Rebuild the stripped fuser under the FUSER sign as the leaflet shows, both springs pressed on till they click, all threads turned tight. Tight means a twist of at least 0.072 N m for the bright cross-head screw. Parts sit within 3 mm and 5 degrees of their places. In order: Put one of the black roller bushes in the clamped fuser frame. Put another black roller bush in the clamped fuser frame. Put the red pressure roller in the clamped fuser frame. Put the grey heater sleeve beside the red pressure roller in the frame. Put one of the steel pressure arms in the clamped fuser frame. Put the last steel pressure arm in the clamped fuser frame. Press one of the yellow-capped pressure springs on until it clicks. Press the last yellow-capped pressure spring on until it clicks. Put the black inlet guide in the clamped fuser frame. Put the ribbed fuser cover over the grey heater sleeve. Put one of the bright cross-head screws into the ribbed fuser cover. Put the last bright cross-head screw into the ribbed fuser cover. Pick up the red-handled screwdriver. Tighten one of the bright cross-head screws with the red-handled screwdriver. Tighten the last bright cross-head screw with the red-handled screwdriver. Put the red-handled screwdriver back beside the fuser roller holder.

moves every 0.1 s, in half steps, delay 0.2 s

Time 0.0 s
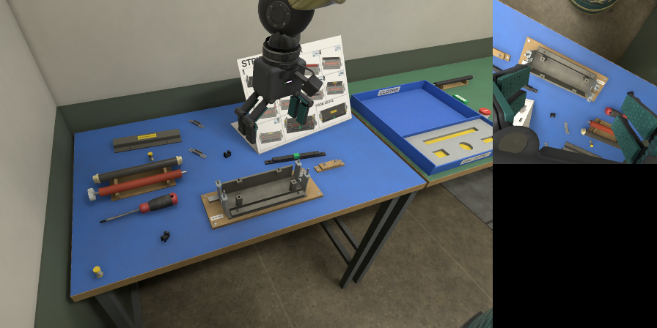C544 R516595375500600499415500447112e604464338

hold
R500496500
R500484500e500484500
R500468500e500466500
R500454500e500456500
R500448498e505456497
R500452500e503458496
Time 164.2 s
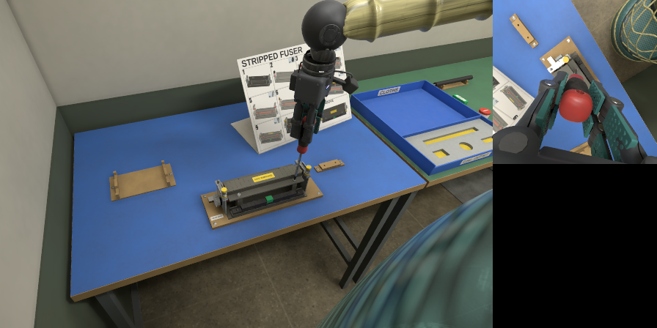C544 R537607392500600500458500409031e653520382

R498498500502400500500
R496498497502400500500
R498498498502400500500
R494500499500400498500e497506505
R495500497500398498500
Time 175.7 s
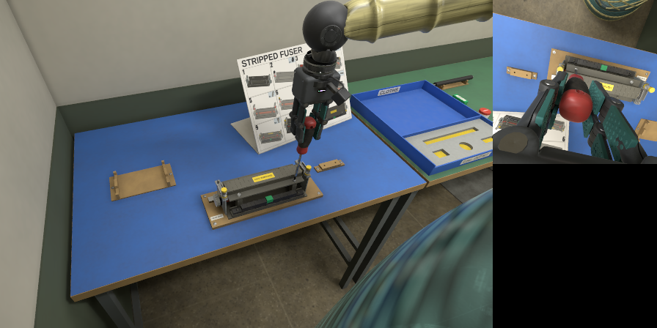C544 R537607392500600500408500460031e654521382

R498498500502400500500e502512500
R500498500502400500500
R496500501500400498500
R494500501500400498500e495500505
R492500500500400498500
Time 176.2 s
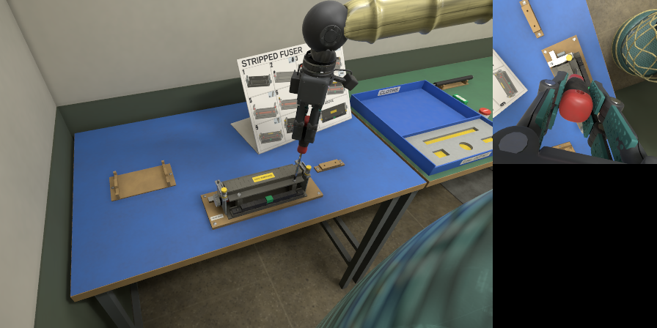C544 R537607392499600500480500402031e654523382

R496500499500400500500
R498498498502400500500
R496498497502400500500e506512501
R496498499500398500500
R499500496500400500500
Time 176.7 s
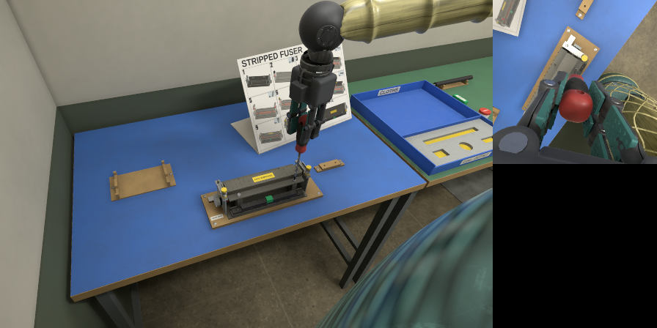C544 R536607392500600500569500427031e652522383

R499500496500400500500
R499498496500398500500
R499498496500398500500e500508500
R499500496500398500500
R501500496500406500500
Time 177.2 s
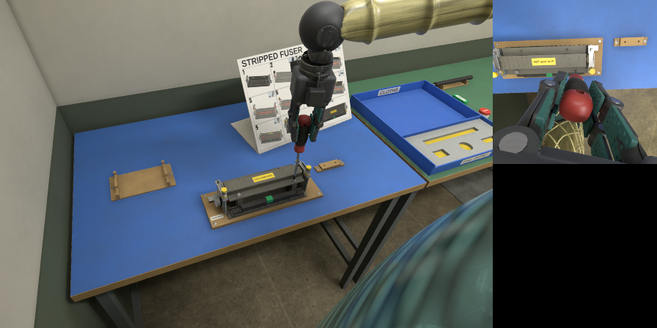C544 R535607392500600500599500515031e653524383

R500504498500442500500
R498508498500488500500e495506503
R498506500500540500500e495504503
R498506502500580500500
R500506502500598502500
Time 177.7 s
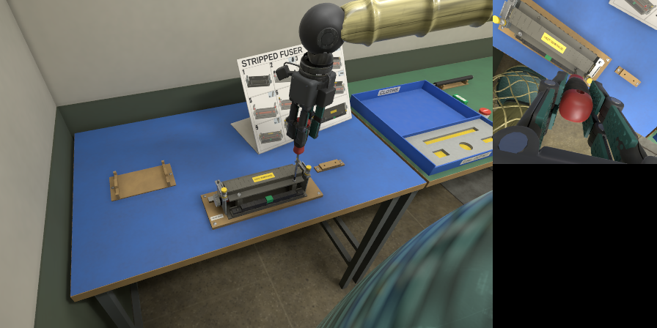C544 R535607391500600501581500559031e653525383

R502506502500604502500e500502498
R502506502500604502500
R498506502500602500500e500500502
R500506502500604500500
R502506502500604502500
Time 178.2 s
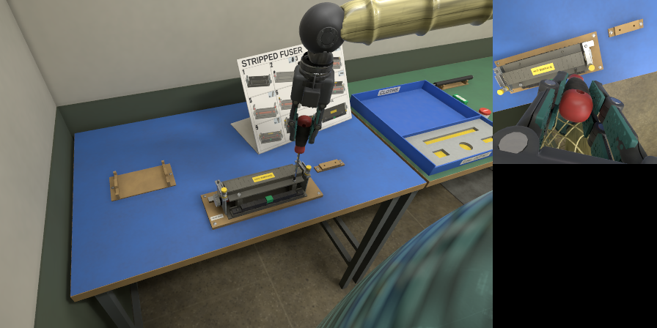C544 R536607392500600500596500472031e653524383

R504506503500604502500
R504506503500602502500e500506498
R502506502500602500500
R500504498502604500500
R502504498502606500500e500502498
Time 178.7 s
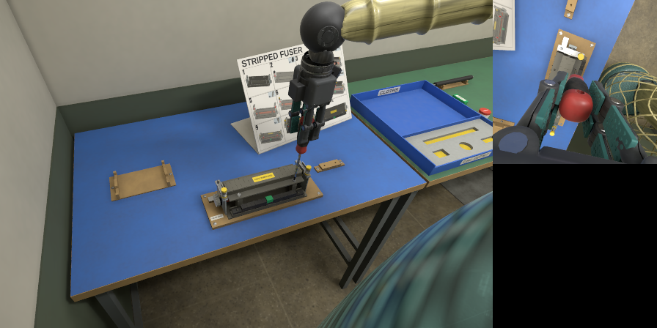C544 R536607392500600499533499406031e653523383

R500504498502598500500
R500504502500562500500
hold
R500504498502508500500
R500504498
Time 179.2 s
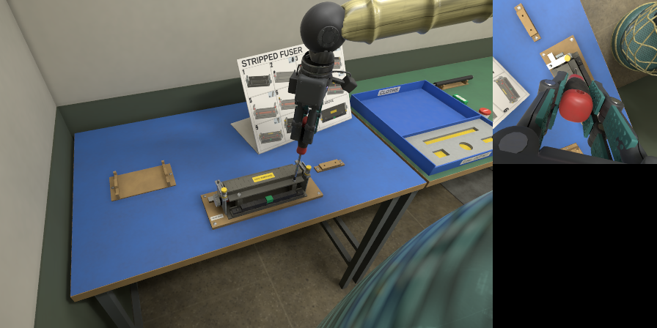C544 R536607392500600499462499408031e653522382

hold
R500504502500502500500
R500502502500496500500
R500498502500492500500
R500484498502498500500
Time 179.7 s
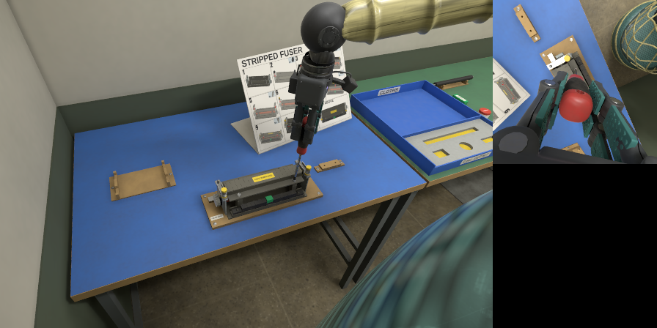C544 R536607392500600500462500408031e653522382

R499470496
R491470492502474498500e496490501
R481476492500440498500e486484507
R469482491498416498500e470476514
R460486487498406500500
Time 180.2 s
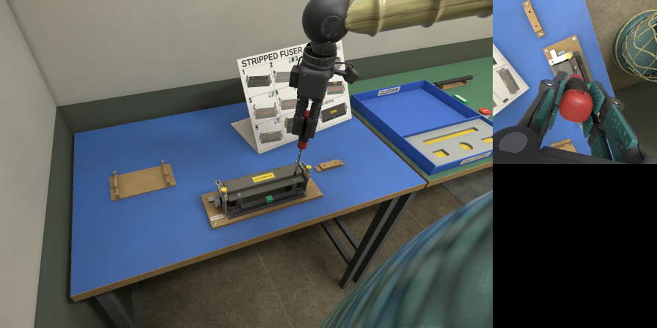C544 R536602391500600501477501403031e654521382

R455490482500402500500
R455490480500402502500
R451492480500402502500e453478519
R447494481500402500500e448482524
R447496481500400500500
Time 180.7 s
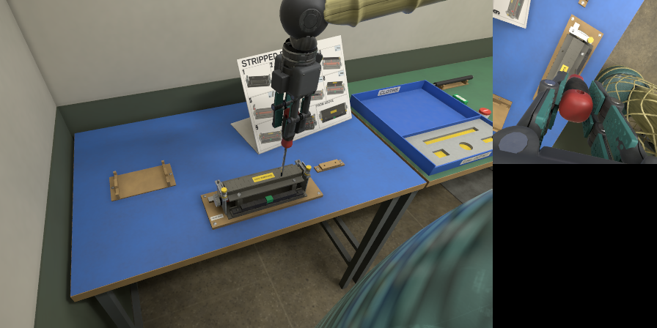C544 R524599387500600500562500422031e642513386

R446498483498400500500
R451500480500400502500e449488518
R451502480500400502500e449498520
R453502482500400502500e449496518
R453504482500402500500e451498518
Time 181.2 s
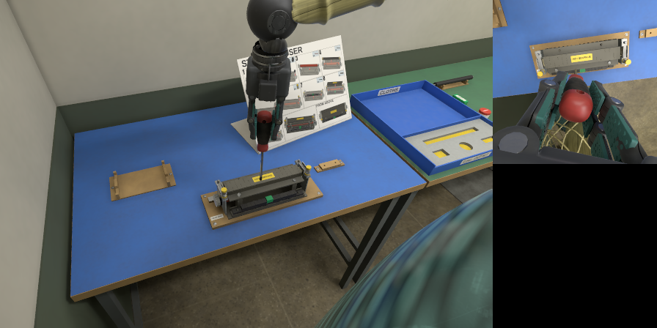C544 R511599382500600500600500505031e627507392

R460508486500408500500e460504516
R470510488500416500500e467506513
R483508492500440502500e482508508
R493506496500464500500e492508507
R498502498500482500500e498502502
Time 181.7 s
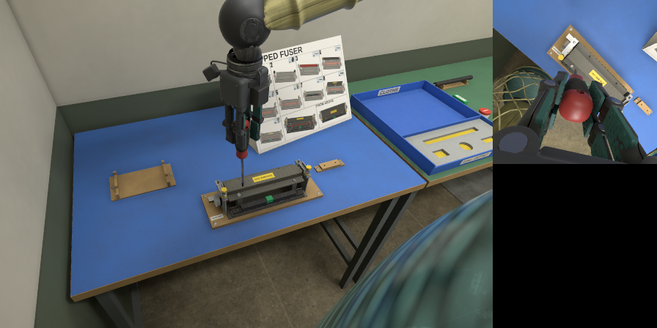C544 R500601378500600500562500578031e614507396

hold
hold
R500500500
hold
hold
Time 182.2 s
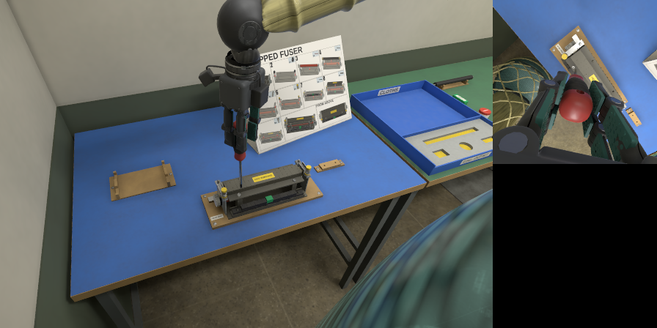C544 R500602378500600500552500585031e613508397

Re501514504
R498498498e506530509
Re510536510
Re508542512
Re508544512
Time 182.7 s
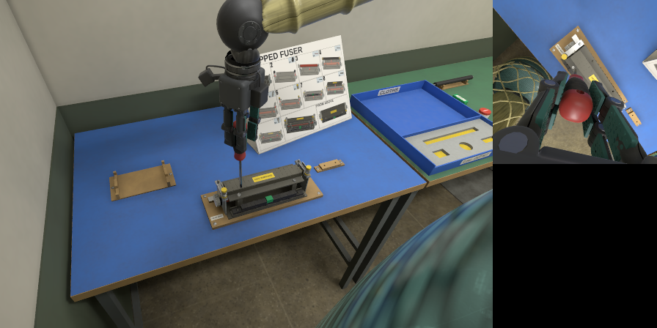C544 R499601378500600500553500585031e613511398

Re508538510
hold
hold
hold
R497508493
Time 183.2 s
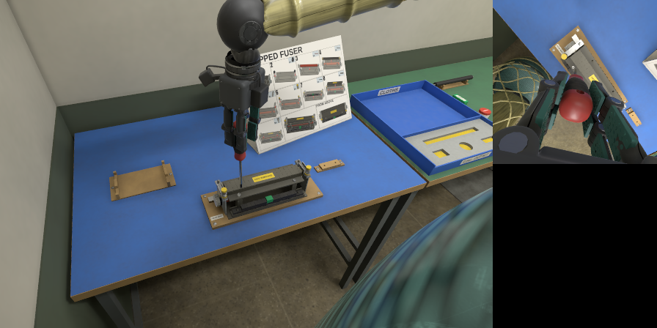C544 R500602378500600500553500585031e615520401

R494518491
R494520491
R497516493
R498514498
R500512500
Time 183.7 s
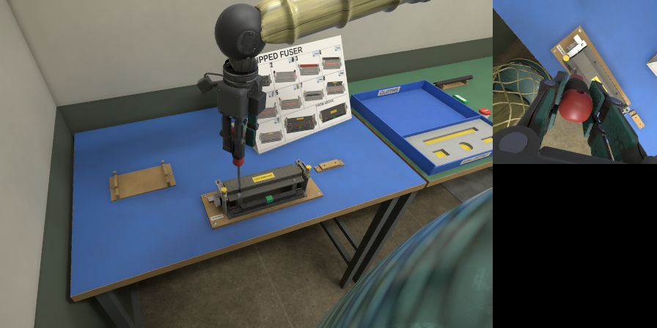C544 R499605376500600500553500585031e613520401

hold
hold
R500506502498542500500
R499506504498584500500e498498500
R500506500500598500500
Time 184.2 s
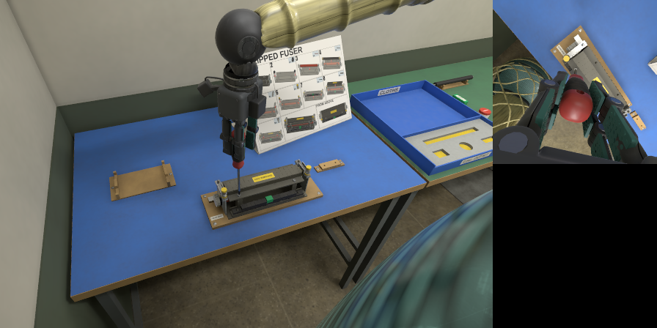C544 R499606376500600500556500583031e613521401

R500506500500602500500e496492497
R500506500500604500500e496496499
R500506500500604500500
R501506504498602500500e496492497
R501506504498600500500e498494498
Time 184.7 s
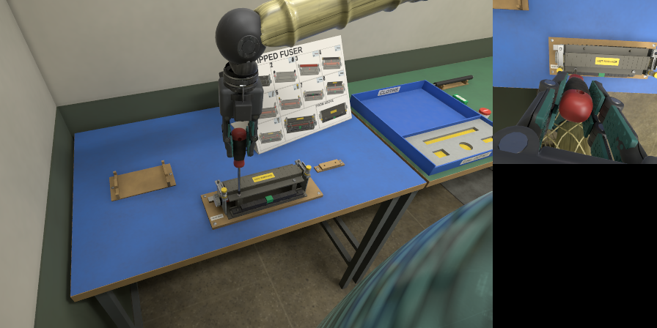C544 R499606377499600500600501504031e613519401

R502506500500602500500e498494498
R502504500500602500500e496492497
R502504500500602500500e496492497
R502504498500602500500e496492497
R502504498500602500500
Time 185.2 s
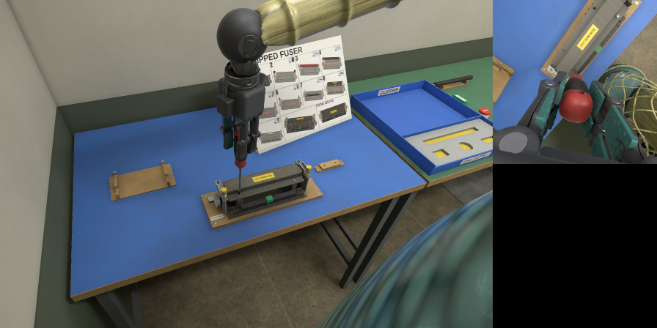C544 R499607378499600500561500420031e613516400

R502504498500602500500e496492497
R502504500498602500500
R502504500498602500500e496492497
R499504496500602498500
R499504496500600498500e492488498
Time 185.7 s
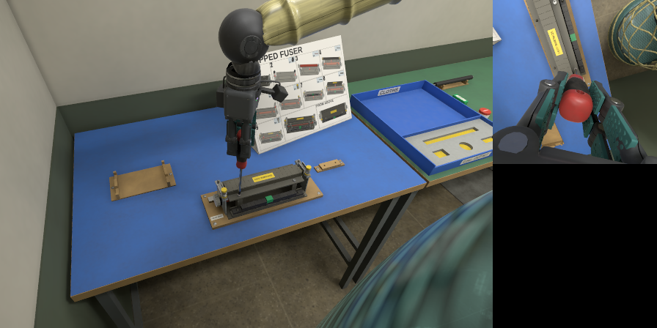C544 R500607378499600500469499405031e613513399

R501504496500602500500
R500504500498602500500e498490498
R500504500498602500500
R499502496500604500500e496488497
R501502496500602500500
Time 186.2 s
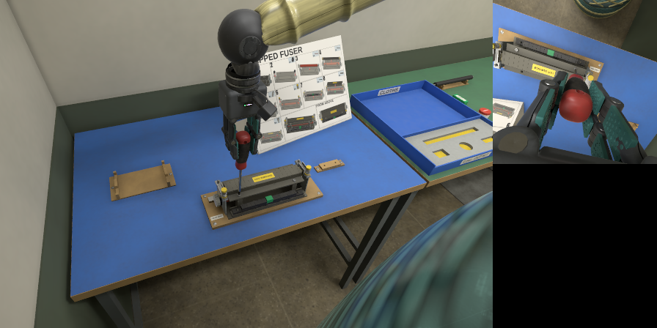C544 R500607377500600500405500470031e611509398

R498502498500602500500e495484497
R498502498500600500500
R498502498500566500500
R500502498500526500500
hold
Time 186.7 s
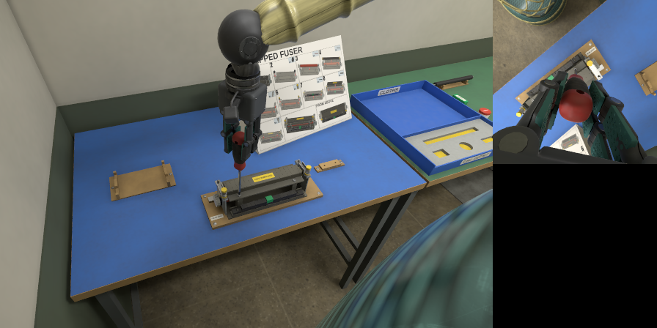C544 R500607376500600500418500558031e610505397

R500502500
hold
R498500500
R500496500500498500500e502506500
R500496500500466500500e505512503
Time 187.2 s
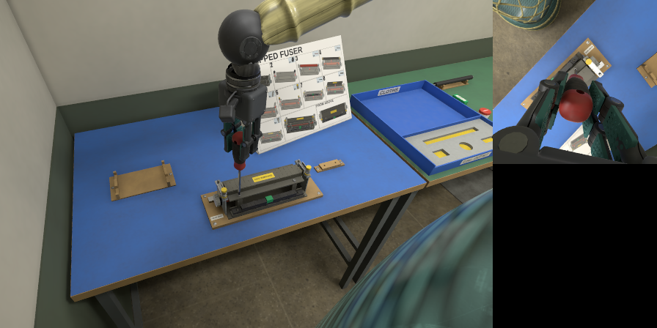C544 R500607376499600500422500562031e610504396

R502496500500424500500
R502498502500404500500e507516504
R500498502500400500500e509522506
R498500502500400498500
R500500502500400500500e503516505
